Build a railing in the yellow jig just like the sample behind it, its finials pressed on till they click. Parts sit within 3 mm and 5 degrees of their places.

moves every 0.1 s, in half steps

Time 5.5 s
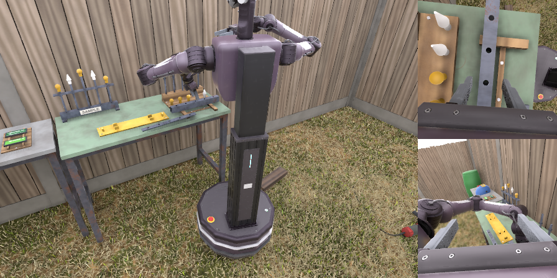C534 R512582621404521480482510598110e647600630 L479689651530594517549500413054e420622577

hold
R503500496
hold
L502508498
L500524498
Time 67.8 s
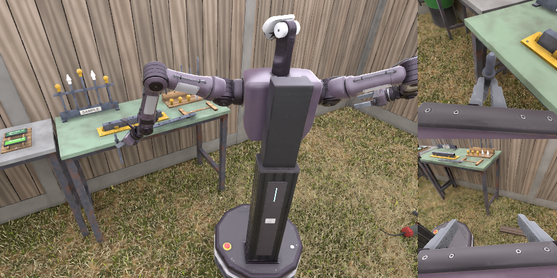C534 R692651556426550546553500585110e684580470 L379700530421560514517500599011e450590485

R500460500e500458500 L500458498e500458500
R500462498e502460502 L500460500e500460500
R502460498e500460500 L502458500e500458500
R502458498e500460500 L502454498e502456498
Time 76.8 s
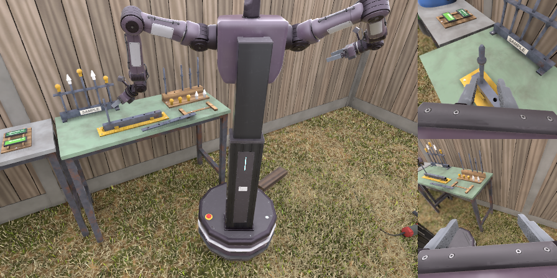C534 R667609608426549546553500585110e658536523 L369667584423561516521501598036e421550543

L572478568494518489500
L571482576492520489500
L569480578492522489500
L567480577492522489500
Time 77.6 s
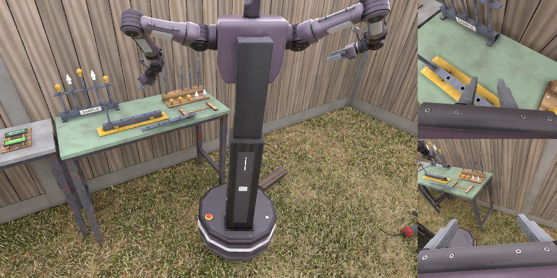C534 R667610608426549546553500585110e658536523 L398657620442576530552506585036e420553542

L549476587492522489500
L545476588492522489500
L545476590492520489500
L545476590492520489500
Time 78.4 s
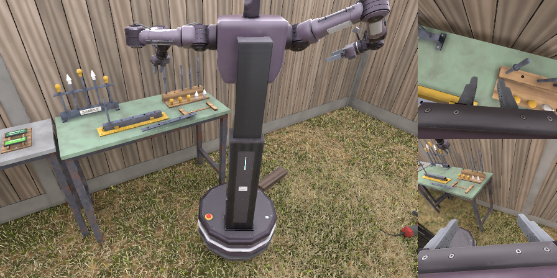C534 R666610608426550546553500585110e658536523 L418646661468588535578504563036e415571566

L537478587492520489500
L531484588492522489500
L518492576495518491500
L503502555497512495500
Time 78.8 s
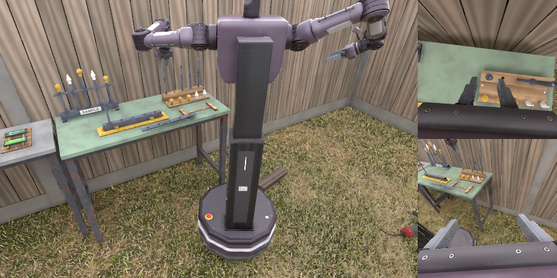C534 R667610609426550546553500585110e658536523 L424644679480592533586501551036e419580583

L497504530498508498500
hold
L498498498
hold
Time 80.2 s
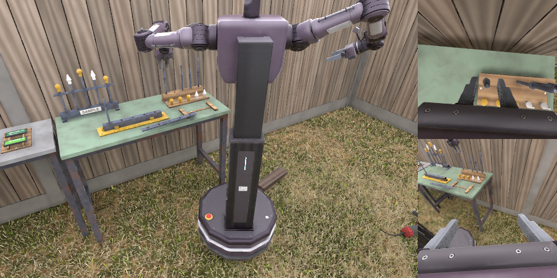C534 R667610608426550546553500585110e658536523 L423648682481592534587500549036e420582587

L500544498500500498500
L499538496
L499528496e501498504
L500514498e501498504
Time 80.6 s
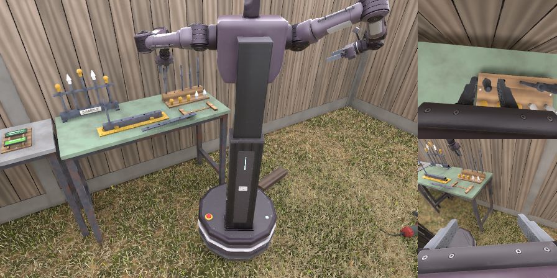C534 R666610608426550546553500585110e658536523 L423657681482593533587500549036e420583586

hold
hold
L500498498500500500464
hold
hold
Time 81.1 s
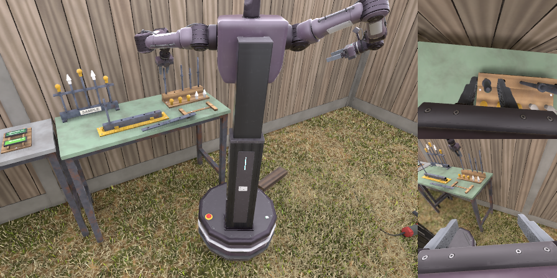C534 R667610608426550546553500585110e658536523 L423657682482592533587500549036e420583587

hold
hold
hold
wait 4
L501498496
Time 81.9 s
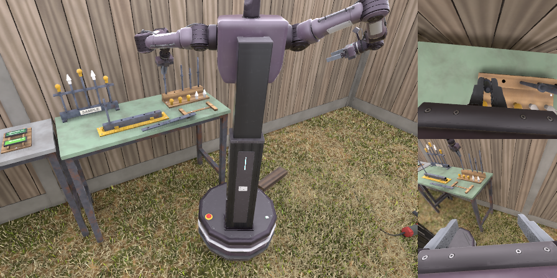C534 R667610608426550546553500585110e658536523 L423657682482592533587500549011e420583587

hold
hold
hold
L500476498
L500452498
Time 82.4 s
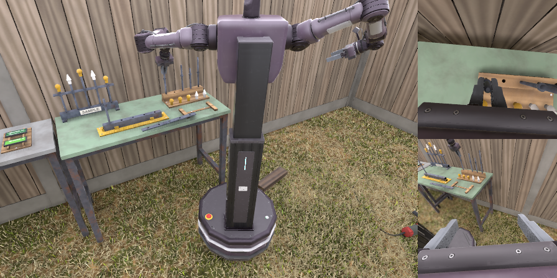C534 R666610608426550546553500585110e658536523 L423656681482592533587500549011e420583586

L500430498
L497420491500498500500
L485434467500492500500
L469460440500484500500
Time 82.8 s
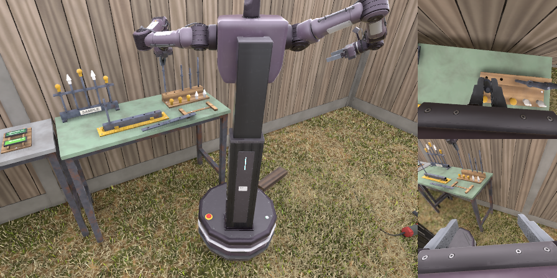C534 R667610608426550546553500585110e658536523 L422641679481593533586500551011e419579584

L454480418500480500500
L448490407500478500500
L446494404500476500500
L448494405500476500500
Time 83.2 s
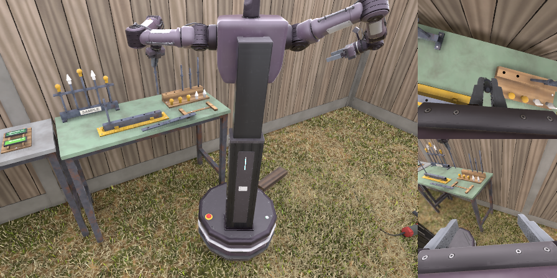C534 R666609608426550546553500585110e658536523 L411638659476593529576499565011e415571567

L450494405500476502500
L450494405500476502500e506466424
L450494405500478500500
L448496407500478500500
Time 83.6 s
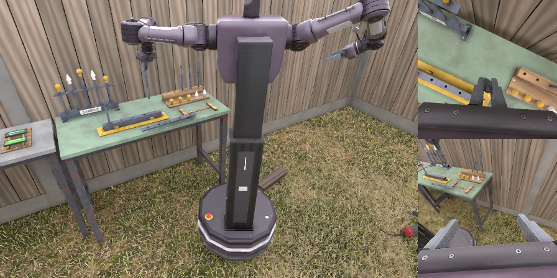C534 R666610608426550546553500585110e658536523 L401637641471592525565500576011e417563549

L444500404498476500500
L446502406500476500500
L444506408500476500500
L443508410500476502500e524482453
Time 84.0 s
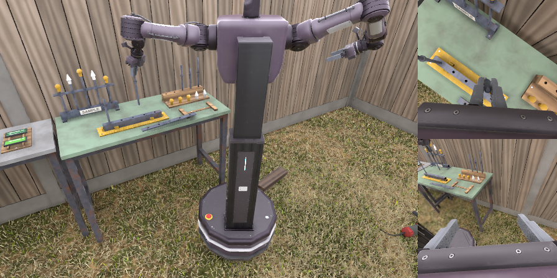C534 R666609608426550546553500585110e658536523 L389638621467592519550500587011e422556535

L441512412500476502500e521490459
L441516414500476500500e517494466
L442520418500476500500
L445522425500478500500
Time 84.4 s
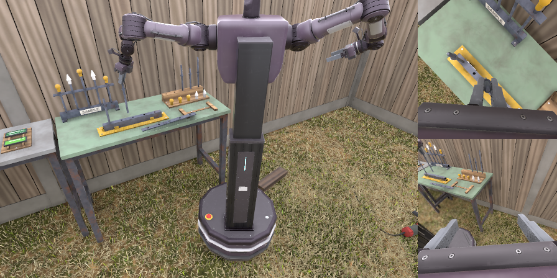C534 R666609608426550546553500585110e658536523 L374642599463592512530500595011e426554527

L457516441498484500500
L472510461498490500500
L487504482500494502500
hold
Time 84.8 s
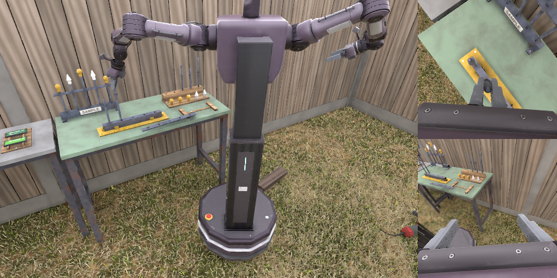C534 R666609608427550546553500585110e658536523 L366646590462592508522500598011e427553526

hold
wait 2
L502498498
hold
hold
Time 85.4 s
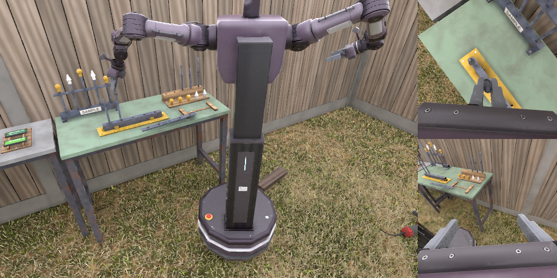C534 R666609608427550546553500585110e658536523 L367646590462592508522500598011e427553526

L504506501
L504516501
L502522500
L500524500
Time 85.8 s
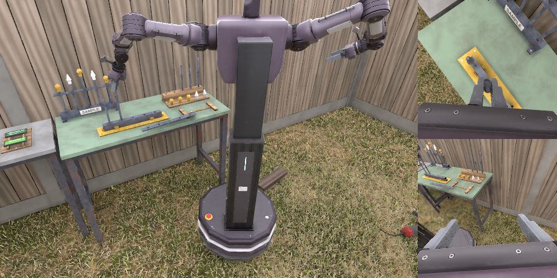C534 R666609608426550546553500585110e658536523 L367649591462592508522500598011e426554526

L500530498
L500532500500500498500
L500530498e493516507
L502524498
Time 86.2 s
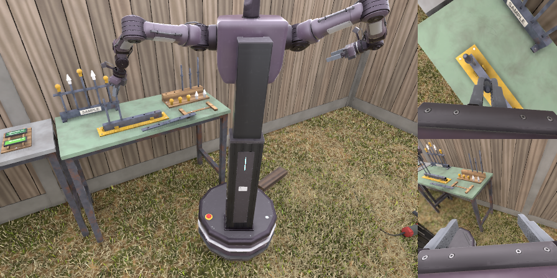C534 R666610608426550546553500585110e658536523 L367657591463593508522500598011e425556528

L502512498
L502502498
hold
hold
hold
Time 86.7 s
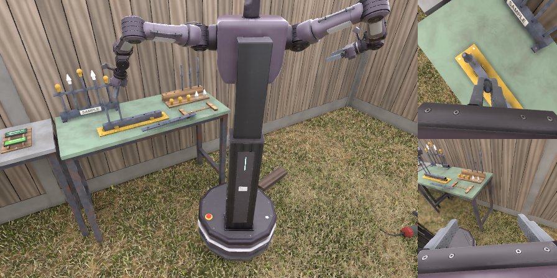C534 R666609608426550546553500585110e658536523 L367658591463592508522500598011e424557529

hold
L502500498500500500525
hold
hold
L500500500
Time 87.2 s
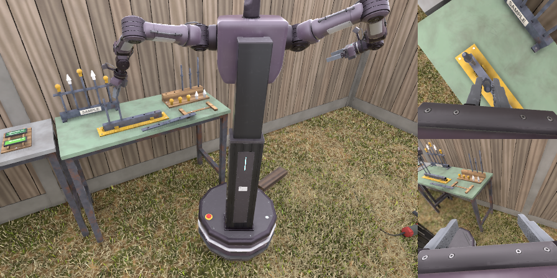C534 R666610608426550546553500585110e658536523 L367658591462592508522500598025e425557529

hold
hold
L500486498
L500466498
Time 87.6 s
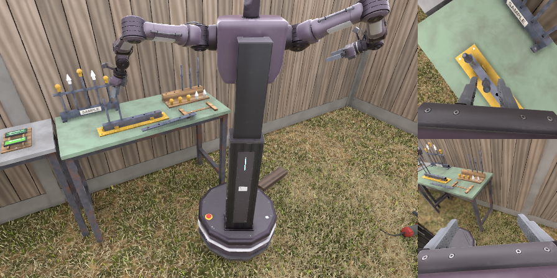C534 R666609608426550546553500585110e658536523 L367656591463592508521500598036e425556529

L504446501
L507432507500502500500
L522440526500508500500
L548470556500518500500
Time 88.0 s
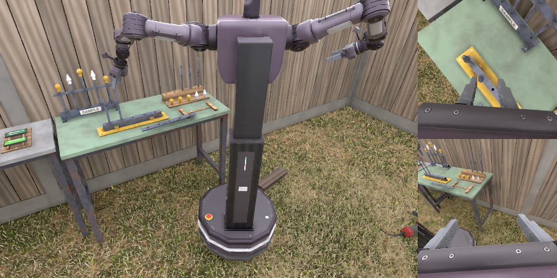C534 R666609608426550546553500585110e658536523 L369645593463592509524500597036e427553526

L563492579500524500500e487510518
L568498586500526500500e482518525
L568496586500526500500
L568496582500526500500
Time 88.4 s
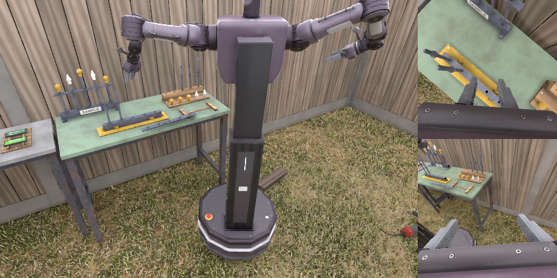C534 R666610608426550546553500585110e658536523 L384643612465592516543500590036e423556532

L568496580500526500500
L570496580500526500500
L570496580500526500500
L568496582500526498500
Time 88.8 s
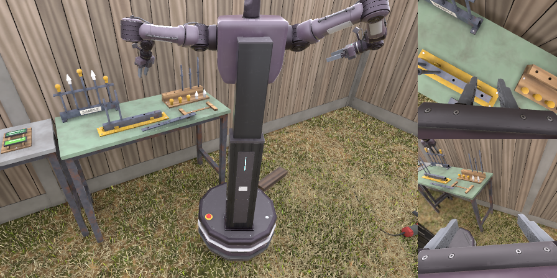C534 R666610608426550546553500585110e658536523 L400642630469592523560500580036e419560543

L568496582500526498500
L568496580502526500500
L568496580502526500500
L569496578500526500500
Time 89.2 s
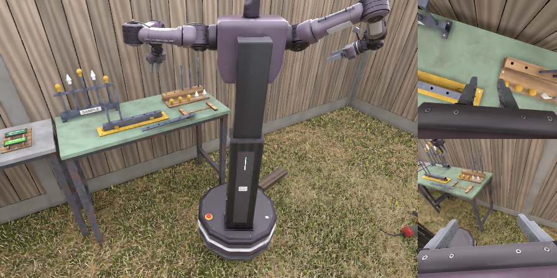C534 R666610608426550546553500585110e658536523 L417642651475592529577500564036e415567558

L570496580500526500500
L570494582502526500500
L568494582502526500500
L569496578500526500500e518530582
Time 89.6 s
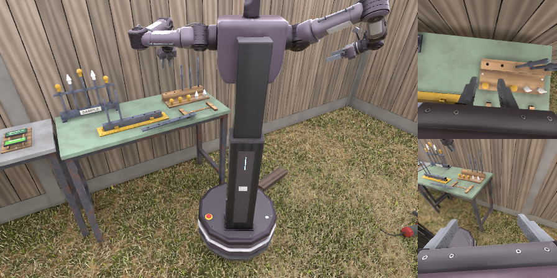C534 R667610608426550546553500585110e658536523 L430641667481592534587500550036e417576576

L571496578500526500500e523522583
L568496580502526500500
L563502579500524500500e534510580
L554510579500518500500
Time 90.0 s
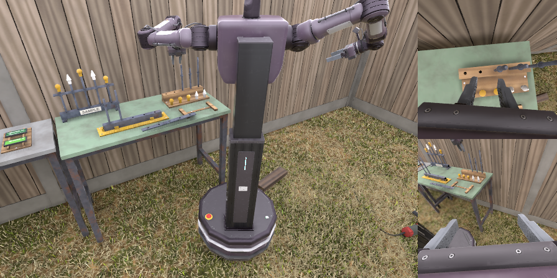C534 R667610608426550546553500585110e658536523 L447641688489592536595500530036e423580594

L541514571502510500500
L524516550502504500500
L510510528
L501504508
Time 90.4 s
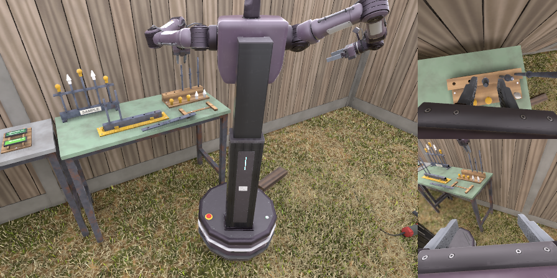C534 R667610609426550546553500585110e657536522 L453644698489592537596500527036e430582605

L498500498
hold
hold
hold
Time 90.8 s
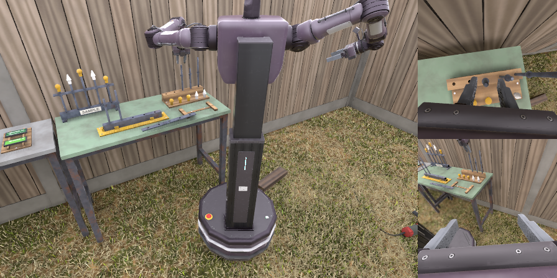C534 R667610608426549546553500585110e657536522 L452644698489592537596500527036e430582605

hold
L496500497
hold
hold
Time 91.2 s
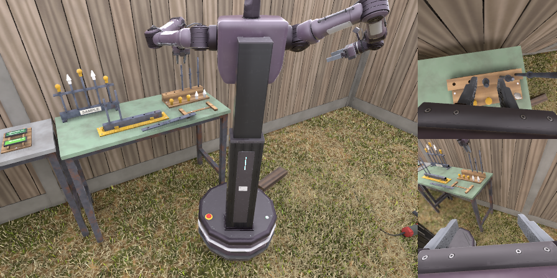C534 R667610608426549546553500585110e657536522 L452645698489592537596500527036e430582605

hold
L498514498
L498530498
L498540498
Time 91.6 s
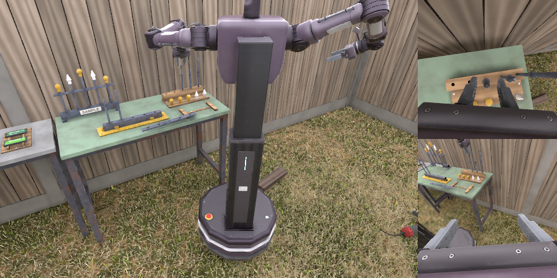C534 R667610608426549546553500585110e657536522 L452649698489592537596500527036e430583604

L498544498
L499540496
L499528496
L498514498
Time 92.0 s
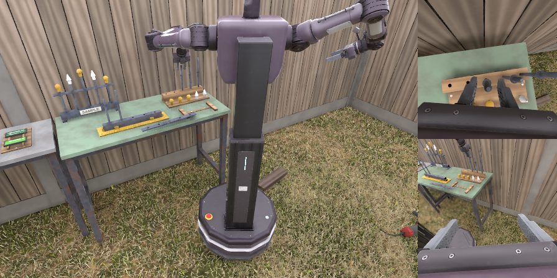C534 R667610608426550546553500585110e657536522 L452657697489592537596500527036e430586604

hold
hold
L500498498500500500464
hold
hold
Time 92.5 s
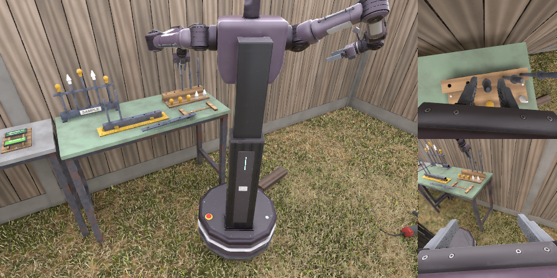C534 R667610608426550546553500585110e657536522 L452657698489592537596500527036e430586604

hold
hold
hold
hold
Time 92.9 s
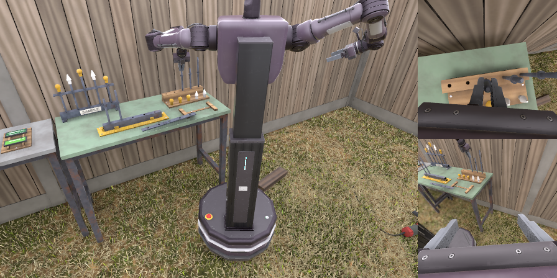C534 R667610608426550546553500585110e657536522 L452657698489592537596500527011e430586604

hold
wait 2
L498478498
L498456498
L499434496
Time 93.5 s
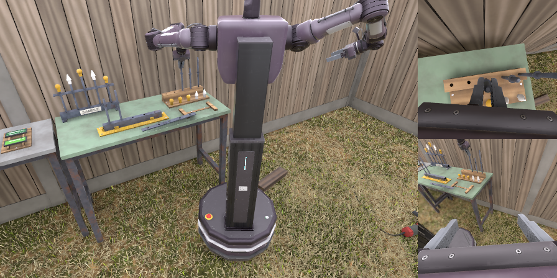C534 R667610609426550546553500585110e657536522 L452651698489592537596500527011e430585604

L496422489
L479432466
L459454441e465464450
L447476423500494500500
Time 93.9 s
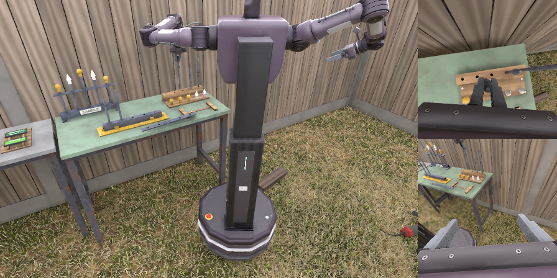C534 R667610608426549546553500585110e657536522 L446638689489592537596500528011e425578598

L445488414500488498500
L446498408500480500500
L447502411500472500500
L447502411498468500500
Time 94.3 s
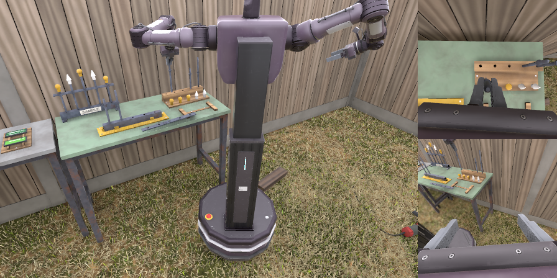C534 R666609608426550546553500585110e658536523 L435638671484592536591500541011e417575580

L448502409498468500500
L450502409500468500500
L448502407500466500500
L448502409500466500500
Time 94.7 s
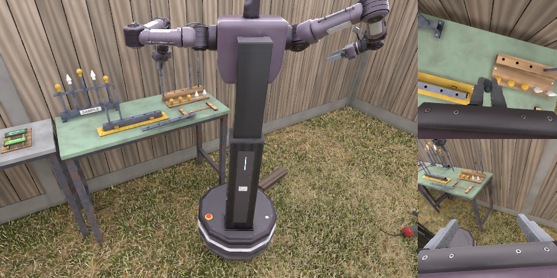C534 R666610608426550546553500585110e658536523 L422639649475592529575499566011e415570562

L448502409500468500500
L450502409500468500500
L450504407498468500500
L450506409498470502500
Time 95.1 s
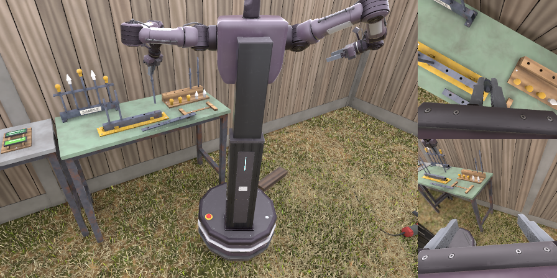C534 R666610608426550546553500585110e658536523 L410640629469592522557500582011e418564545

L449510413500474502500
L449516415500480500500
L452518422500486500500
L465514442500492500500
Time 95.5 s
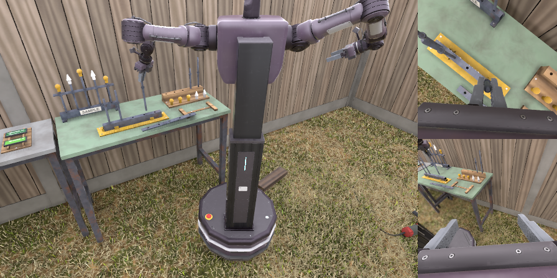C534 R666610608426550546553500585110e658536523 L399644611465592517545500589011e423558530

L476510462500496500500
L489504480
hold
hold
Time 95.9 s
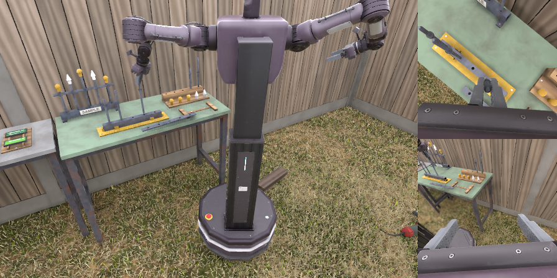C534 R666610608426550546553500585110e658536523 L397646608465592517544500590011e426557527

L500498500
hold
L500508498
L500516498
